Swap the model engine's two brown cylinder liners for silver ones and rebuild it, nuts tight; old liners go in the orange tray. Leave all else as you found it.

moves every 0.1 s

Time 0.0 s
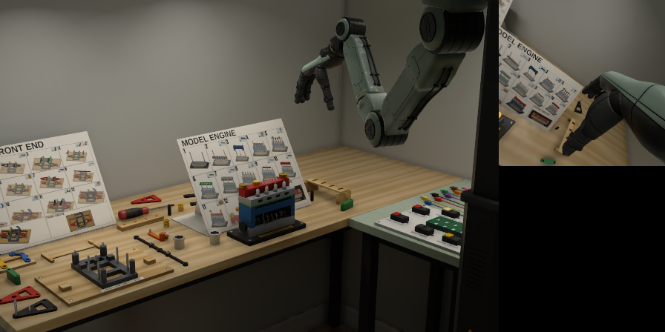C517 R548623816500600500436500577115t519487648i527625649m505626650r484626645e589624735

hold
R495499506
R486498516
R477498527
R470497535
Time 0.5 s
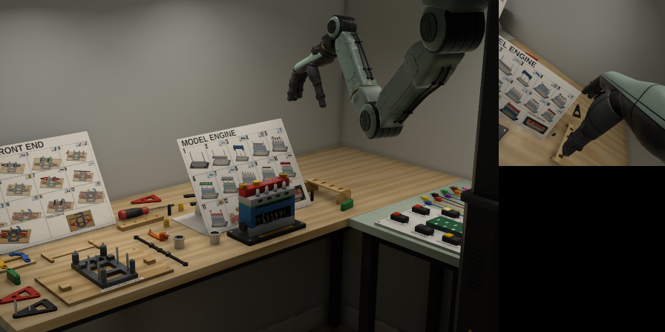C517 R541622824500600499436501577115t519487648i527625649m505626650r484626645e586619740

R467496538
R467495539
R469495536
R472495533502499501500
R473496530
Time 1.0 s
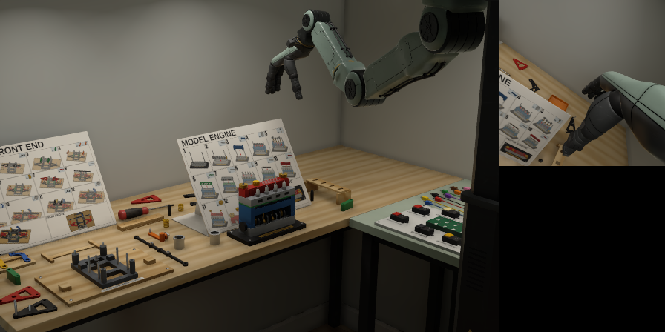C517 R525620843501600498436502577115t519487648i527625649m505626650r484626645e577600751

R476496527
R481497523
R489498513
R496499504
hold
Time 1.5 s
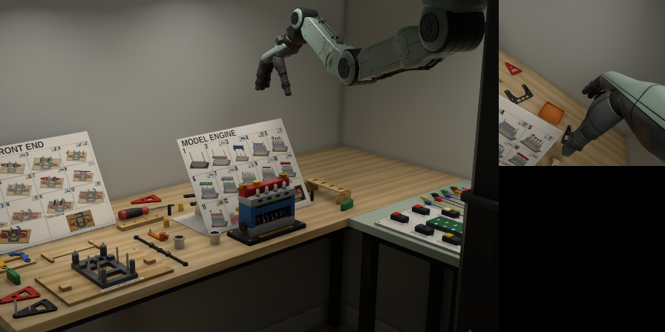C517 R517619852500600499436501576115t519487648i527625649m505626650r484626645e573586757

hold
hold
hold
Rr500499500
Ri501500500m501500500r500479501
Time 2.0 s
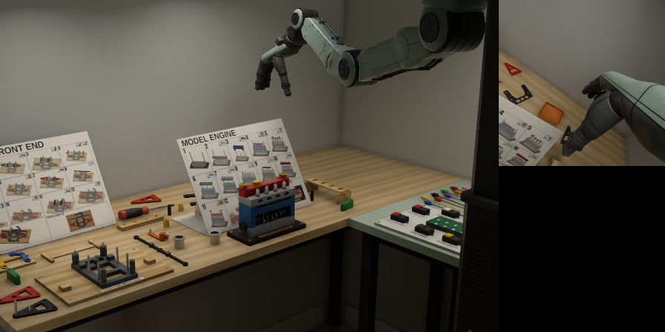C517 R517619852500600500436500576115t519487648i527625649m505626650r484625646e573587756

R500499500i503500500m502500500r500444487
Rm503500500r502427452
Rr503450440
Rr502480454
hold
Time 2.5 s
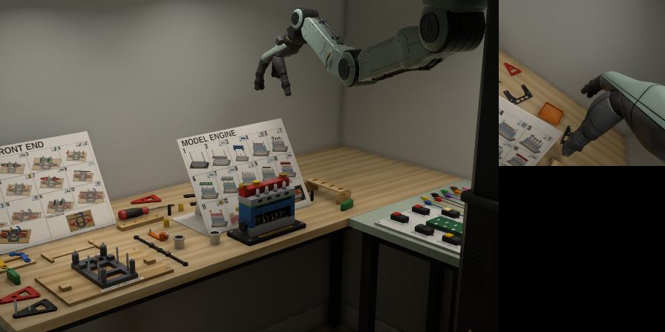C517 R517619852500600500436500576115t519487647i530625649m508626650r486548586e573587756

Rr501499492
R500501498t500501500i500496501m500499500
R499504489t500505501i500493501m500495500r500501497
R498508476t500508501i500490501m500492500
R498513465t500510501i501490500m500490500
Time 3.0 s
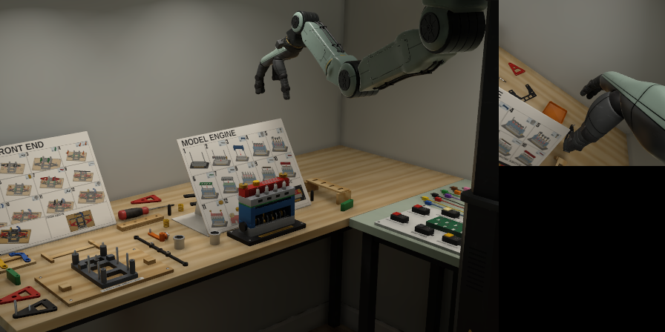C517 R516622845500600501436499576105t520494649i530616650m508619650r486549580e573594753

R498516459t500510500i501490499m500489500
R497518455t500510500i500490500m500489500
R496519452t500510500i500490500m500489500
R497521450t500511500i500490500m500489500
R497521449t500511500i500489500m500489500
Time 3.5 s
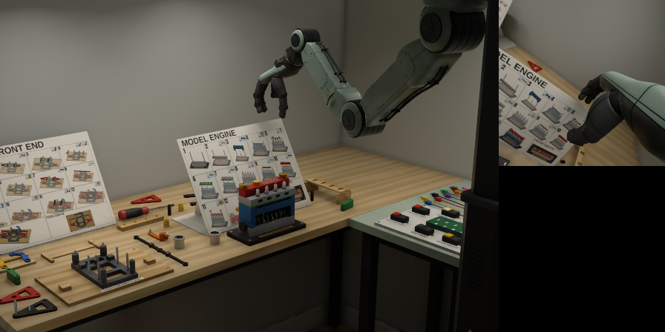C517 R515632820499600501436499577071t520510649i531599650m508602650r486549580e574617736

R497523450t500510500i500489500m500489500
R497525452t500510500i500489500m500489500
R497528453t500510500i500489500m500489500
R497531456t500509500i500495500m500490500
R497533458t500509500i500496500m500495500
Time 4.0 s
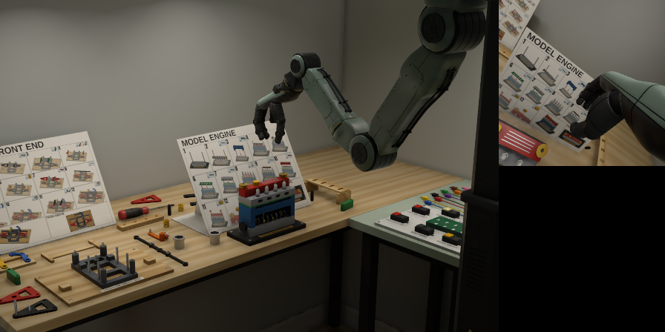C517 R513647794500600501436499577041t520525649i531584650m508585650r486549580e578634716

R497534459t500503500m500496500
R498531465t500504500i500498500
R498526473t500504499i500496499m500496499r500500499
R499516484t501514497i499492498m500493498r500500497
R500507494t500502500i500499500m500499500r500499500
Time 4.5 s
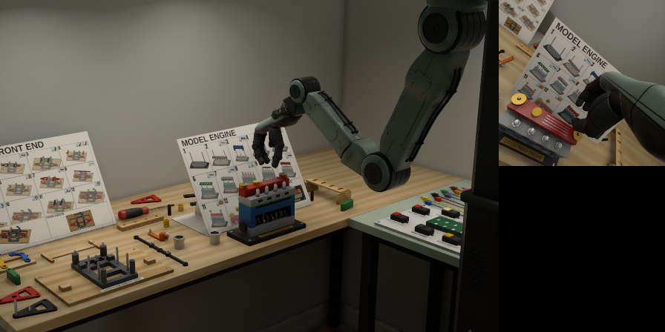C517 R512660779500600501436499577023t520536647i530578649m508578649r486549578e584643701

Rt499497501i500503501m500503501r500500501
hold
hold
Ri500501500
Rt500499500
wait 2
R500502500
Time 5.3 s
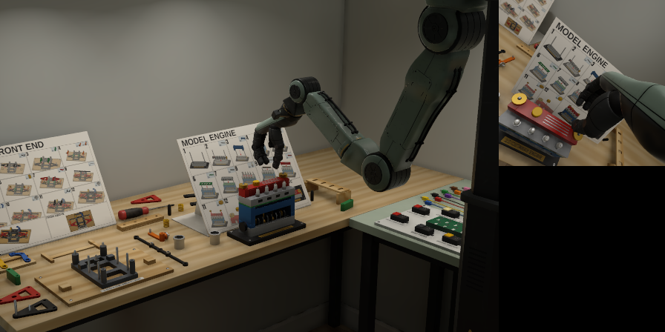C517 R512660779500600500436500576033t519530649i531582650m508582650r486549580e584643701

R501512499
R501521499500501500500
R501519499
R500510500
R500506500
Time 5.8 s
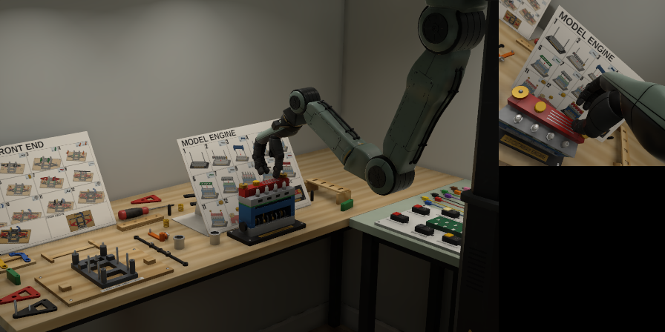C517 R512668779500600500436500577033t519530649i531582650m508582650r486549580e586644698

R500505500
hold
hold
R510501499
R519499499
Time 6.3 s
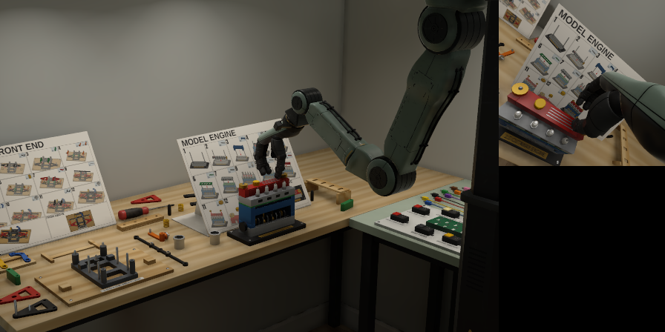C517 R515668779500600500436500577033t520530649i531582650m508582650r486549580e587645697

R519498502
R514497507
R510498512
R506499516t495502499
R501500517t494506499
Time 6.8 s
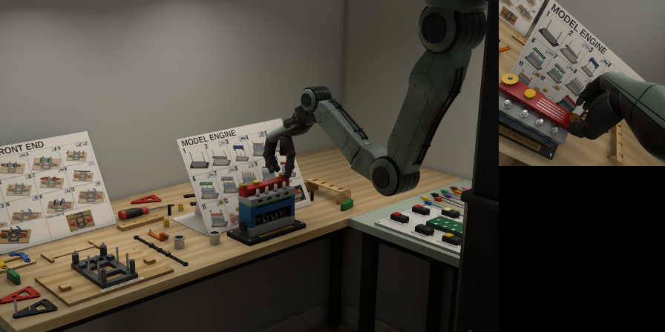C517 R521667783500600500436500577043t522520650i531582650m508582650r486549580e589645698

R496500516t494511498
R491501513t497515498
R487502507t502516498
R486502499t505512499
R489501492t506507500
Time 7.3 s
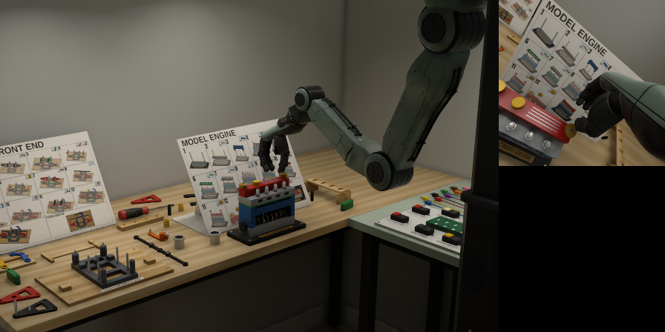C517 R516668787500600500436500577028t515535647i531582650m508582650r486549580e586643702

R493501487t506502500
R497501486t505498501
R502501486t504494501
R507499489t502491502
R511499493t500488502
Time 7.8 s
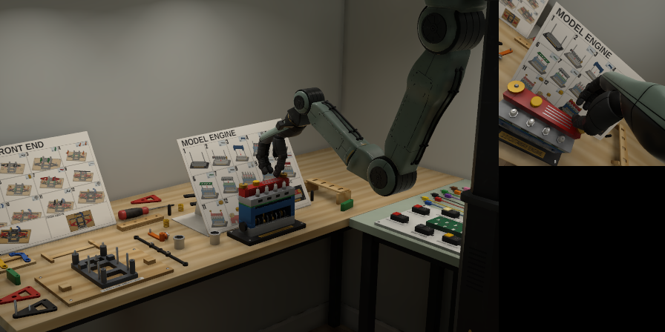C517 R516668780500600500436500577025t525539647i531582650m508582650r486549580e587645698

R513498498t497488502
R512498504t495488502
R511499510t493491501
R507500515t492496500
R502500517t492501500
